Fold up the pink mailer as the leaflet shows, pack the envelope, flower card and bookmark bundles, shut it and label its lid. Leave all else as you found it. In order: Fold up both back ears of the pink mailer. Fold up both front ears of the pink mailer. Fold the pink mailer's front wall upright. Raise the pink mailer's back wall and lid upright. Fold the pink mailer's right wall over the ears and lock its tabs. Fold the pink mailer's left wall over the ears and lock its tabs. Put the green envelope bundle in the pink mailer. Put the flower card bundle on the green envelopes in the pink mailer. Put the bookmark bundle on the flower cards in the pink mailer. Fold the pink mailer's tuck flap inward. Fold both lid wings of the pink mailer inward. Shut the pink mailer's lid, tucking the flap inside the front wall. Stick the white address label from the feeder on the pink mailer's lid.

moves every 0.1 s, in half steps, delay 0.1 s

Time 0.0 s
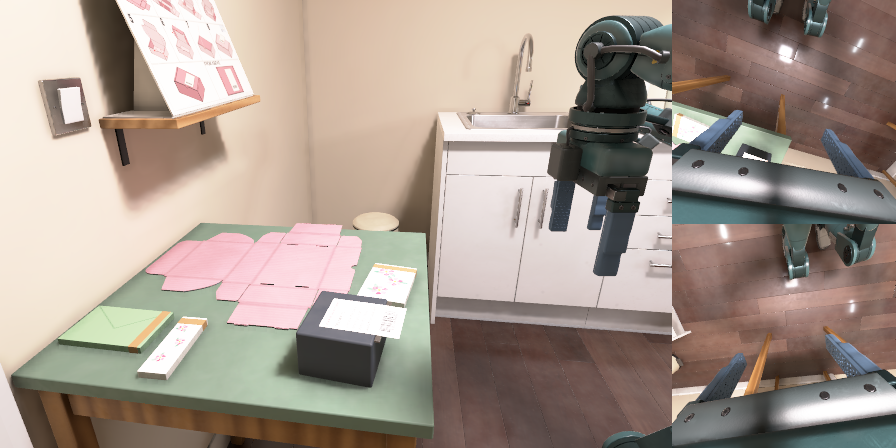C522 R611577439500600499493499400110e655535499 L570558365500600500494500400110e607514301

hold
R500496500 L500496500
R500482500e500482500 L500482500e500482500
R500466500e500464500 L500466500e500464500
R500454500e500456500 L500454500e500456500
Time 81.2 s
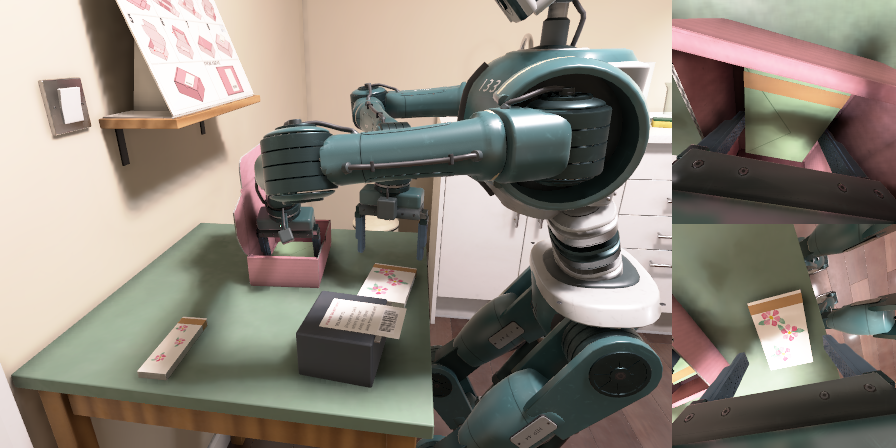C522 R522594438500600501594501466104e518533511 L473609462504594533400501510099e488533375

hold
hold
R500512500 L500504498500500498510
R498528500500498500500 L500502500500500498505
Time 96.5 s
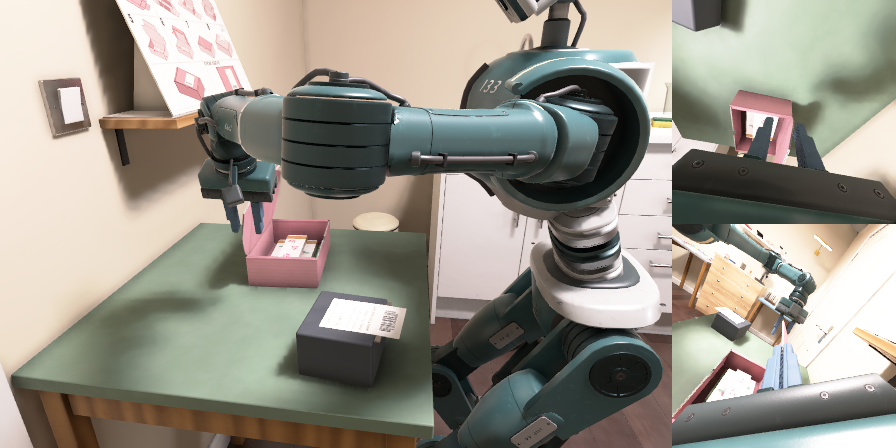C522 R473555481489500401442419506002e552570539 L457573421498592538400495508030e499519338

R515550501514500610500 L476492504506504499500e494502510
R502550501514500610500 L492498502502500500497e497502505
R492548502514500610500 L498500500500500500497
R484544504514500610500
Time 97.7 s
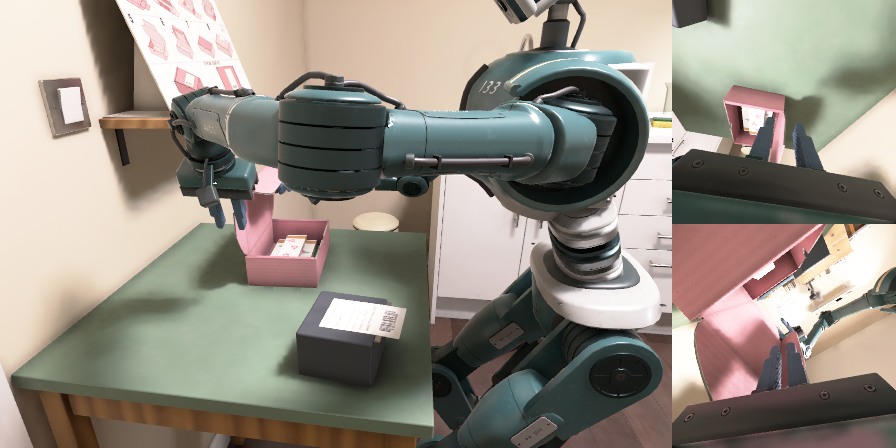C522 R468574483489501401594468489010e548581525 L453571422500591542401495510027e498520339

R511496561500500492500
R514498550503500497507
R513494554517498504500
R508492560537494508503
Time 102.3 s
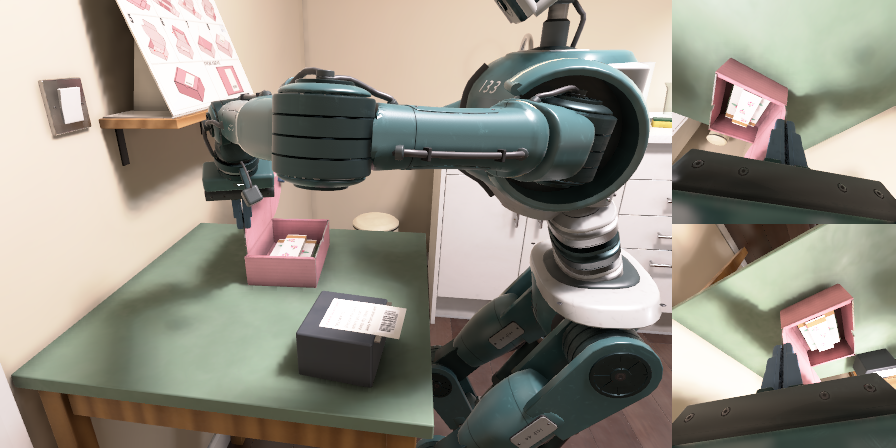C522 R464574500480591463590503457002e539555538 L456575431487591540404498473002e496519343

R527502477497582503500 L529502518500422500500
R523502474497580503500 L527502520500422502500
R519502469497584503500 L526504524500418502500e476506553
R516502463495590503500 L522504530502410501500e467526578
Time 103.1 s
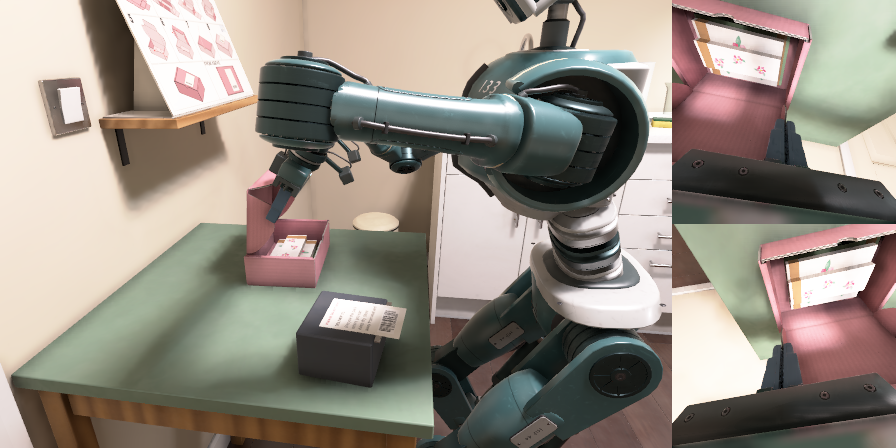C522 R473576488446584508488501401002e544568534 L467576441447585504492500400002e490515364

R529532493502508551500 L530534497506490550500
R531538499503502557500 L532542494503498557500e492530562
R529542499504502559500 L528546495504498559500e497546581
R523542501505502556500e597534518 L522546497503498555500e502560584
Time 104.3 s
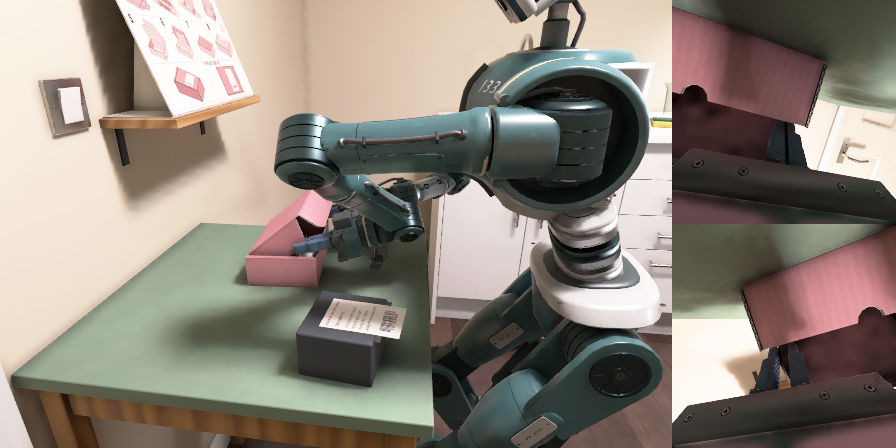C522 R482592486404523514484494402013e578585539 L477591441403525506496506400002e489534393

R535492502500500500503
R544492512
R540494511505500495500
R523496503513498485500
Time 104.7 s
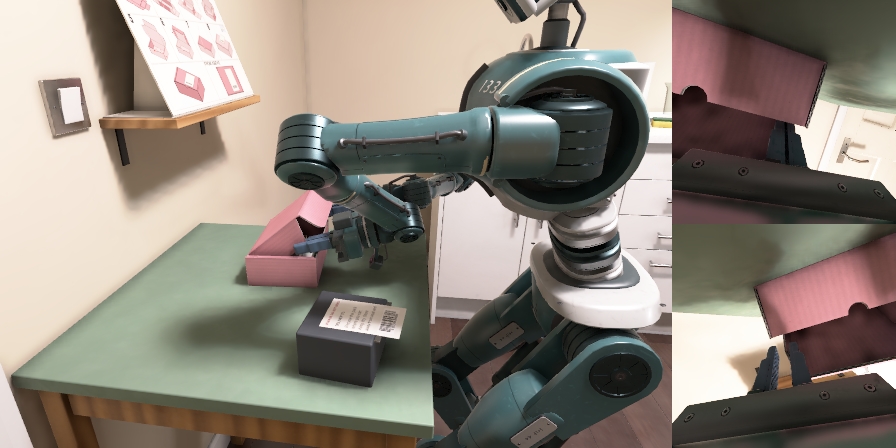C522 R490590487404524514484494401016e583584542 L477591441403525506496506400002e490534393

R517496492524496470507e463494501
R519492485538492452500e431494488
R521488483547484439508e409490481
R521482485548474435500
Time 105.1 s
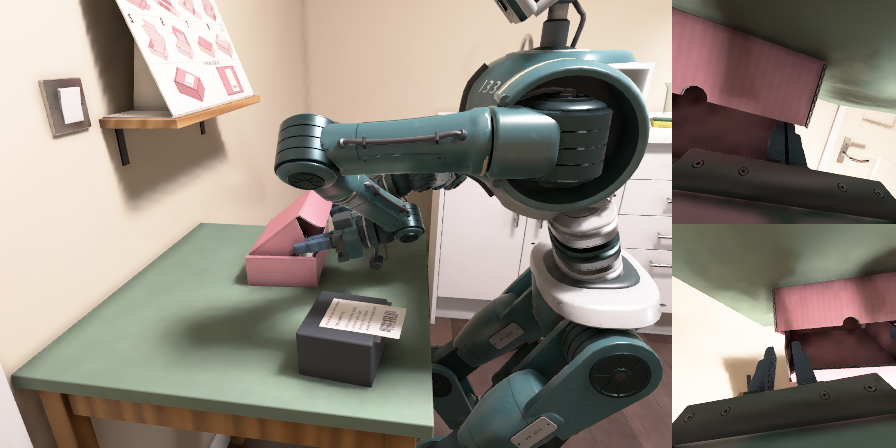C522 R495588485413546518490519402027e577582542 L477591441403525506495506400002e489534393

R516472488544462436509
R508460492535450440500
R501454494524438445511
R491448490513430450500e448426523
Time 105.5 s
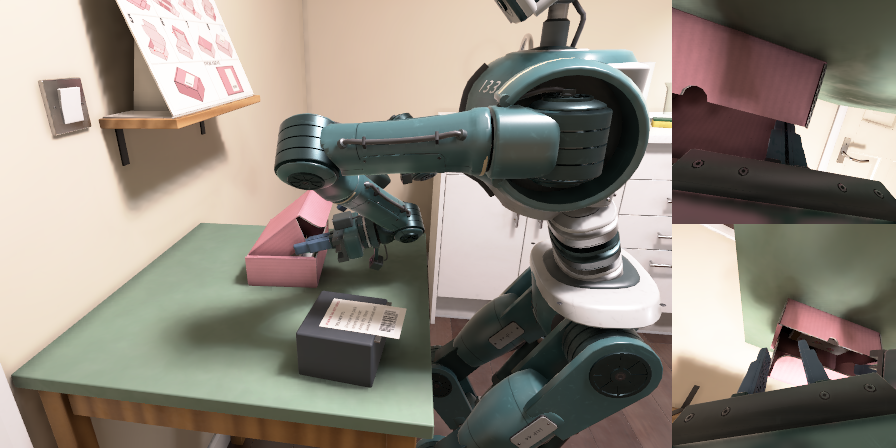C522 R498581483437577512535542416044e557575539 L477592441403525506495506400002e490534393

R480450484501424454512e459406533
R470454476490422459500e464414521
R459462467483424463510
R448476457479428464500
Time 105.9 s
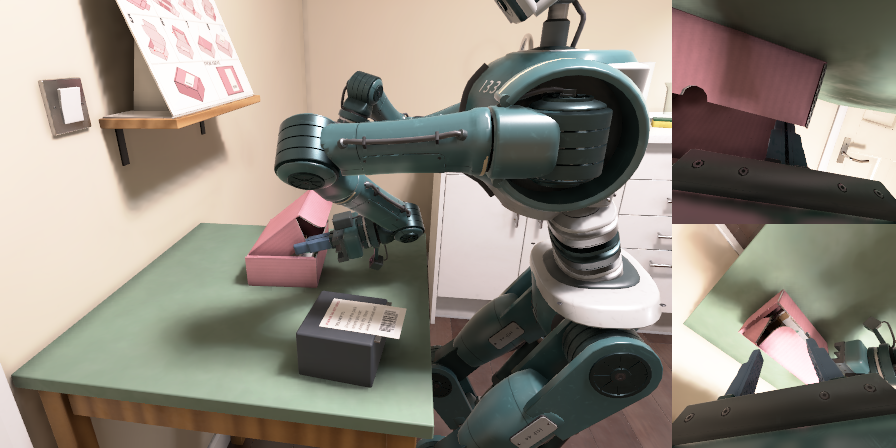C522 R492570479467593483585521452065e547557544 L477591441403525506495506400002e489534393

R451490458480440468504
R464500470486458477500e457474465
R479502482491476488500e475476483
R490502494e490488494
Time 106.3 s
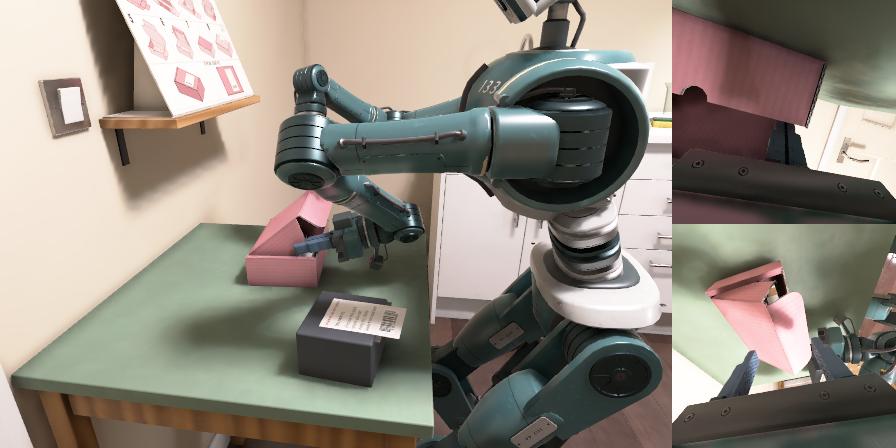C522 R483568472498593464599497488073e536551536 L477591441403525506495506400002e490534393

R498502499
hold
hold
hold
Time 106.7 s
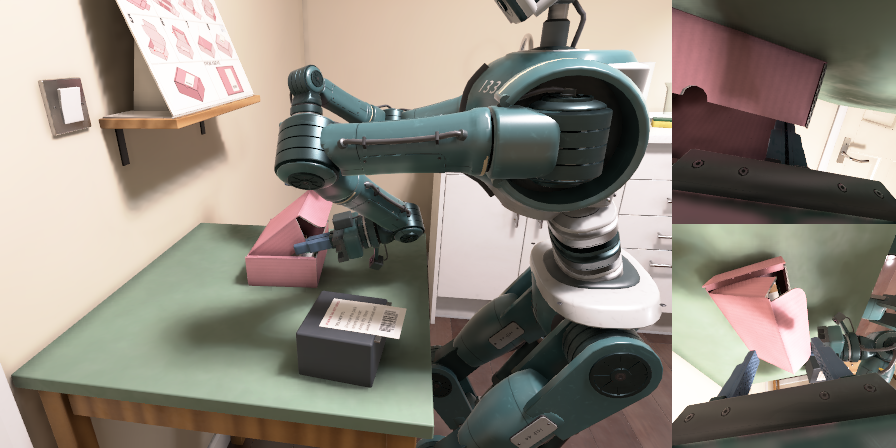C522 R482568471499593462599496489073e535550535 L477591441403525506496506400002e489534393

hold
R499502502
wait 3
L498502500
R499500504 L497502505 B499500502
R497500511502502500500 L494502510500502500500 B497500505
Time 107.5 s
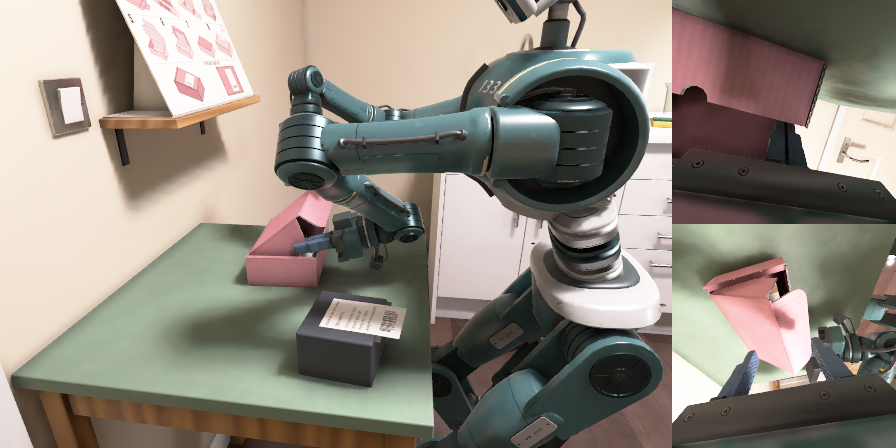C522 R482568471499593462599497489073e535550535 L477591441403525506496506400002e490534393

R495500515502504500500 L492502516 B495501508
R494500520500504500500 L489502521500504498500 B494501510
R493500522500504500500 L487502525500504498500 B493501512
R491502526500506500500 L484502528500506498500 B492501514
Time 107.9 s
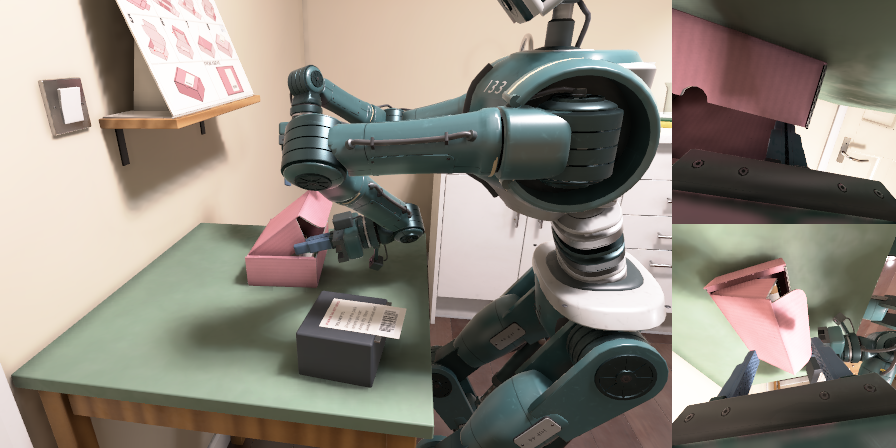C522 R482568471499593463599497489073e535550535 L477592441403525506496506400002e492533391

R490500531500508500500 L482502532500506498500e502494512 B490501515
R489500535500508500500 L481502536502506498500e503492516 B489501517
R488500537500506500500 L481502540502508498500e503494514 B488501519
R489502540500508500500 L481502544500508498500e502498514 B487501521
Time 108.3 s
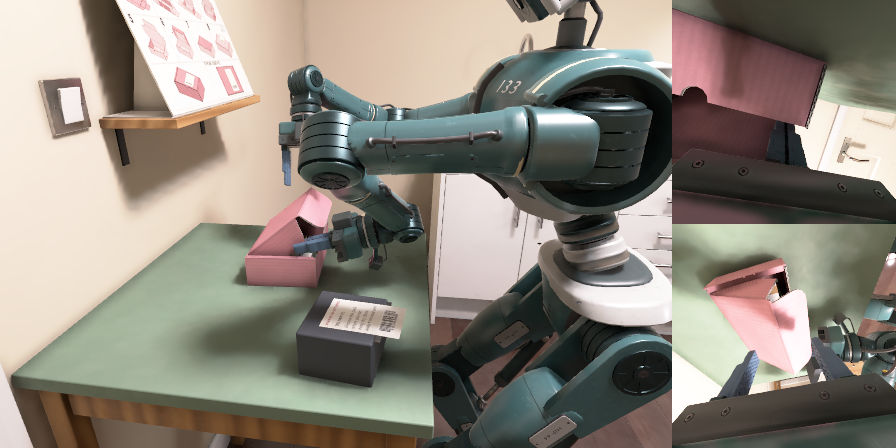C522 R482568472499593463599497489073e536549533 L476592441403525506496506400002e499532388

R486500543500510500500 L479502546500508498500e502494516 B487501522
R488500544500508500500 L480502545500510498500e505496522 B487501522
R487502544500508500500 L477502547500510498500e505500522 B486501522
R487502546500510500500 L479502548502510500500e504502522 B486501523
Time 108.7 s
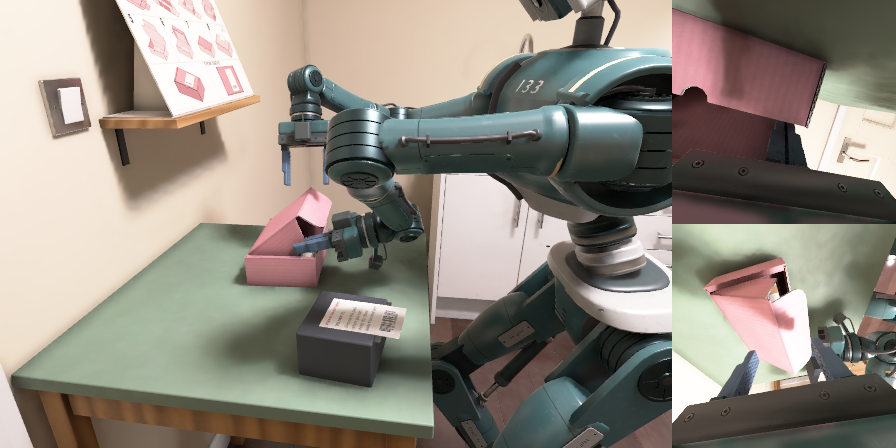C522 R482568472499593463599496489073e538548532 L476591441403525506496505400002e508531384

R488500545500510500500 L478502550502510498500e504500520 B486501523
R487500545500510500500 L479502548500510498500e503498520 B486501523
R488502543500508500500 L480502547500508498500 B486502522
R487500542500508500500 L481502545500508498500 B487502521
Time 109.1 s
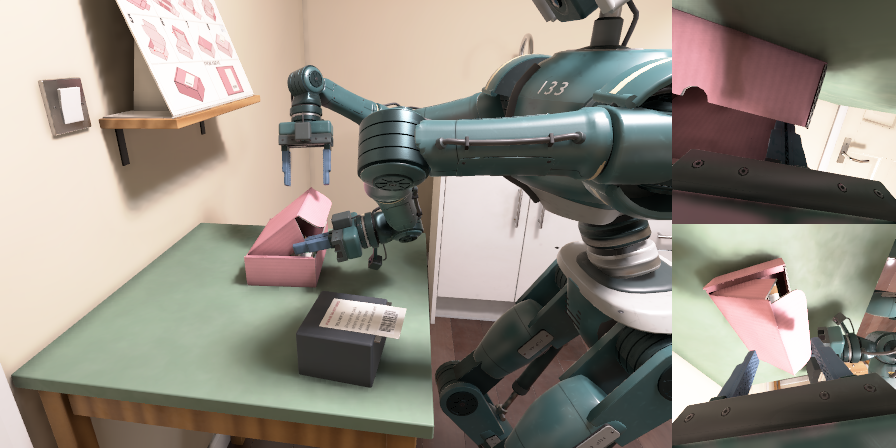C522 R482569472499593463599496489073e540548530 L476591441403525506496505400002e518531381

R487498540500508500500 L481502542500508498500 B487501521
R488502536502508500500 L482502540500508498500 B488501519
R489502534502508500500 L483502538502508498500e504500520 B489501518
R491500530500506500500 L487502534502506498500 B490501516
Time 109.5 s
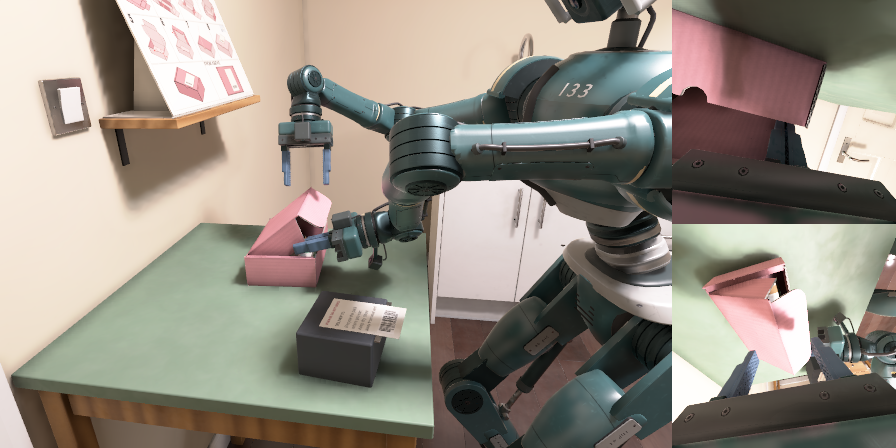C522 R482568472499593463599496489073e541548528 L476591441403525505496505400002e527532379

R493500528500506500500 L489502528500506500500 B491501514
R493502524 L491504524500506500500 B493501512
R493500518500504500500 L491502519 B494500510
R495500514 L493502514502502498500 B496500507
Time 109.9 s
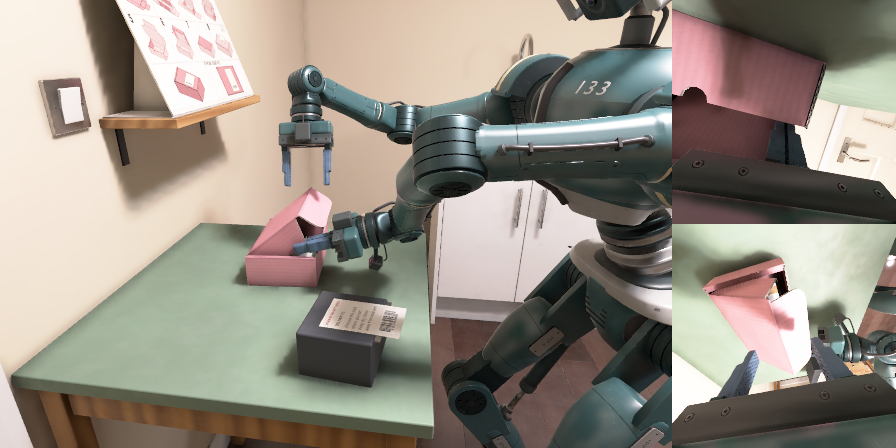C522 R482568471499593463599496490073e542547527 L476591441403525506495505400002e533533378

R497500512 L495502510500502498500 B497500505
hold
L500502502
R500502500500502500500
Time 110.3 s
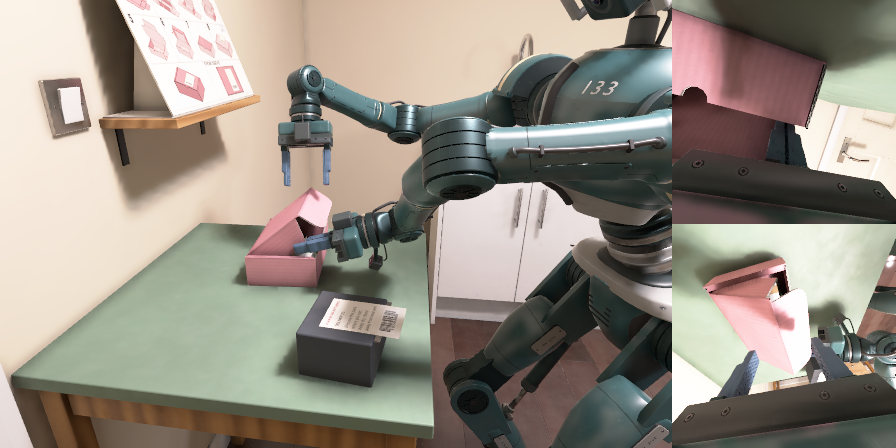C522 R482568471500593463599496490073e542546526 L476591441403525506496505400002e536533378

hold
hold
R500504500 L500500500500500500500
R500522500
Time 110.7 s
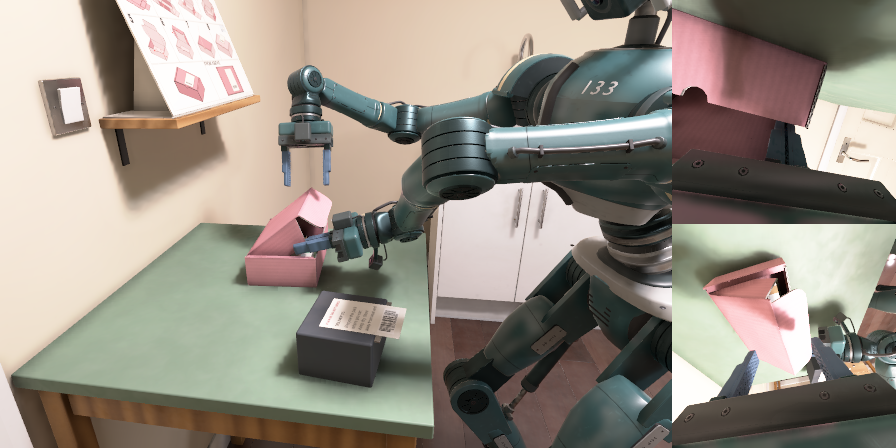C522 R482568471499593463599496489073e542547527 L476591441403525505496506400002e536534378

R498540500500498498493 L500500500500500500511
R498544500
R500540498500498500491 L502500500
R502526500500500502500 L518498500e499508488
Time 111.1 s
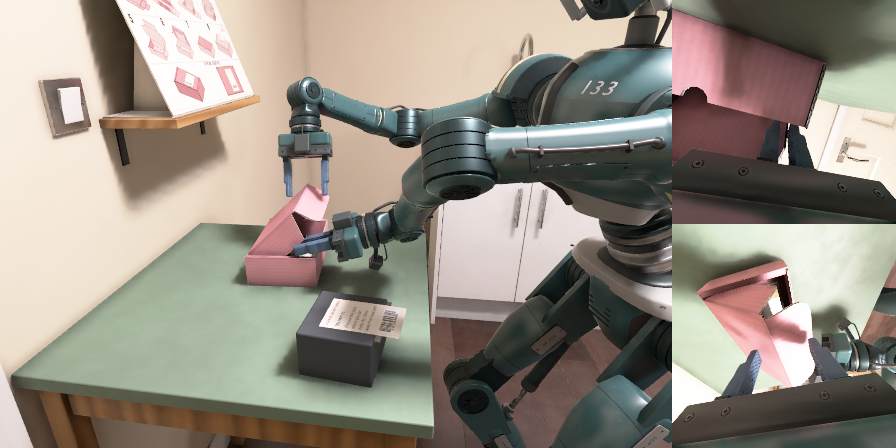C522 R482575471500593463599495490066e543549527 L477592441403525505496506400013e536534378

R502516500500500502500 L536494497e498516476
R500508500500500502500 L549494492e499526468
L546494482500504498500e498516458
L511494463501526486500e496474415
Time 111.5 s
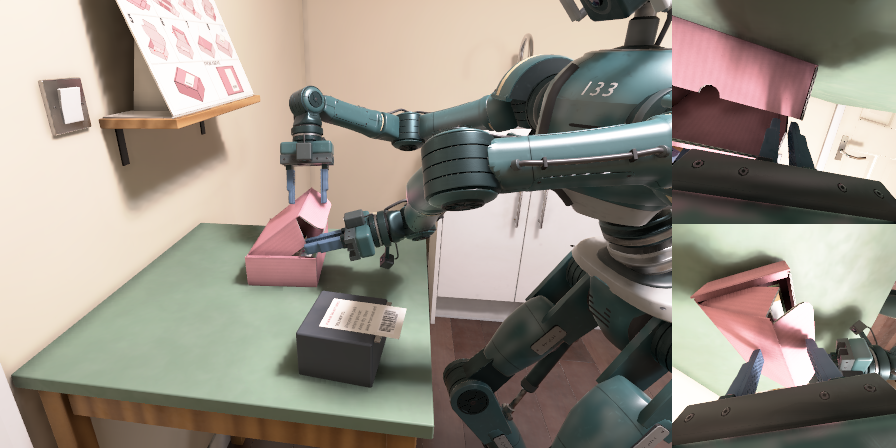C522 R482579471499593463599497490059e545551527 L484591440403525506496506400013e535537374

L474494451501546472500e499434375
R500504500501500506500 L439502468503548470500e506442396
R500506500501500510496 L420512499506538474500e507474450
R498506500501500512500 L439514512505520486500e501496492
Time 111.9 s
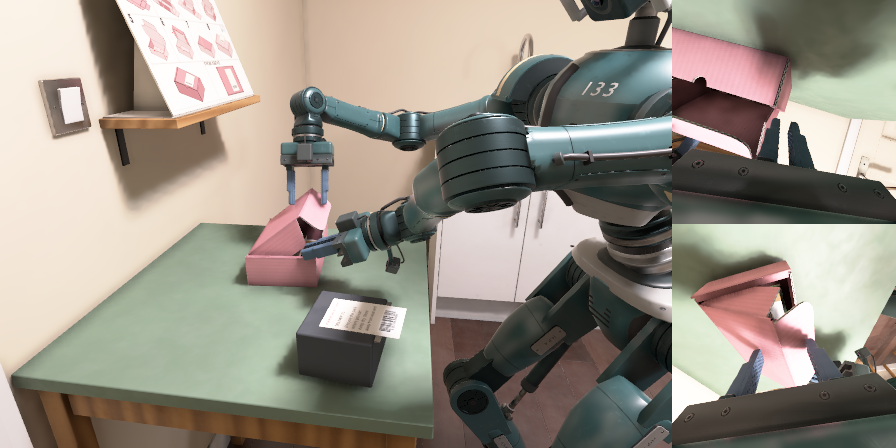C522 R482579471497593463600499490059e545551528 L480590433413540531471510405013e536529353

R500508500503500514490 L471520511
R498510502504500526490 L491520507500502500500
R496512502503500536490 L498516504
R494512501502500542500 L500512502
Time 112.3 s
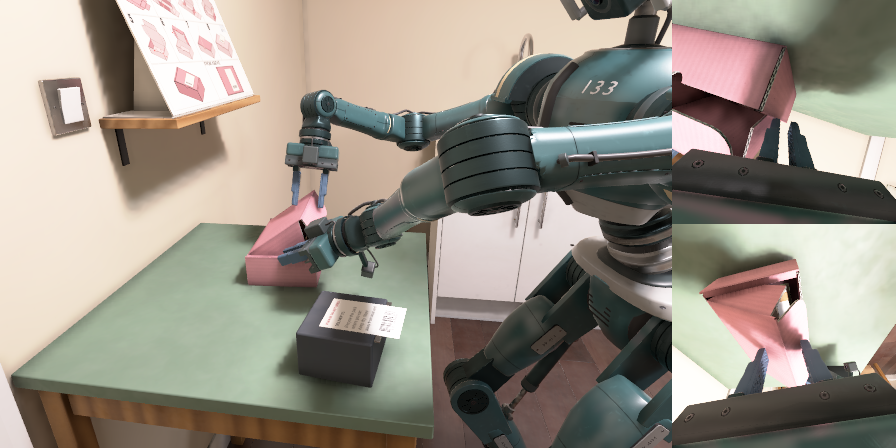C522 R482581471484592465599513490045e549553532 L471593435419543540463514408013e536530353

R494516501504500543497
R494516501504500541500
R498516500503500536500
R502520500503500532500
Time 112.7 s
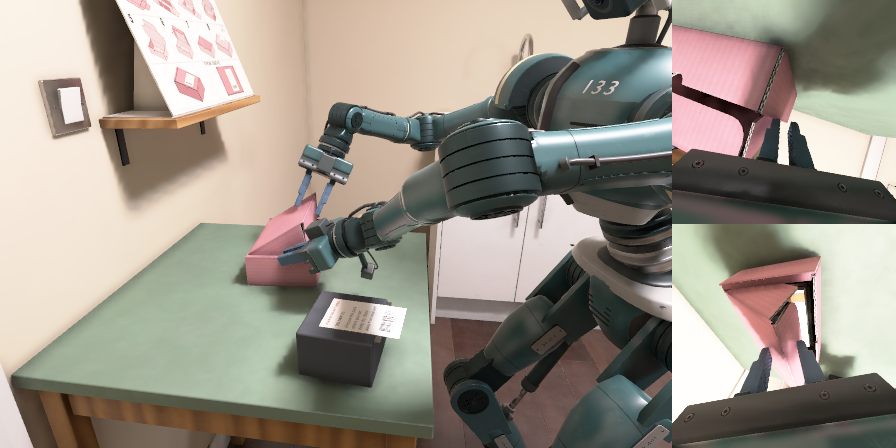C522 R481583472456584467590544491036e559555539 L471594435419543540462514408013e536531353

R506526501503500528500
R506528501502500524500
R506526501501500516520
R510520501498502480500e491508491
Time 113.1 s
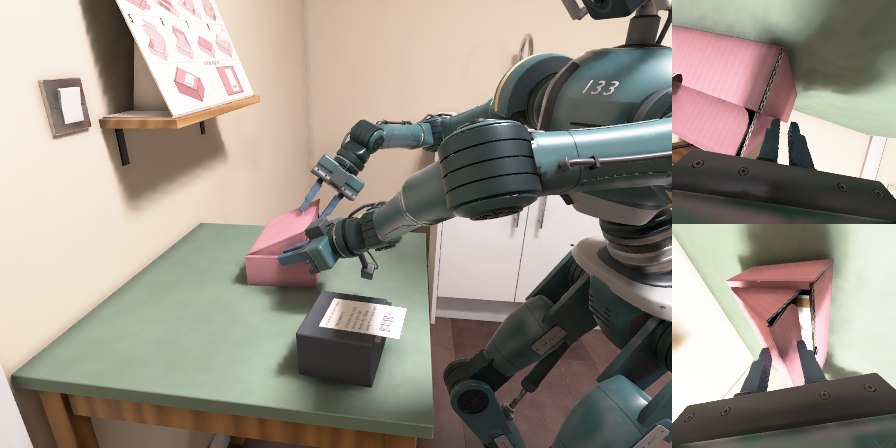C522 R482588471438572469577563493036e567557543 L471594435419543540462514408013e536531353

R514512501496502439500e453508468
R518508498493500421515 L502508498
R520510496493498421500 L513496491
R518514496494500431500 L530482479496500500500
